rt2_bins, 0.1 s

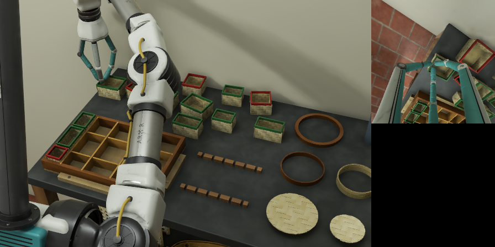R 718 121 49, 0 0 -100, -8 -100 0, 9, tips 0 -11 199, 9 6 200, -9 6 200. Base. Camera -355 -498 920, 71 24 -66, 29 -96 -4

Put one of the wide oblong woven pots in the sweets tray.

0 128 128 127 128 128 128 255 128 130 128 126 127 128 130 127 128 128 128 128
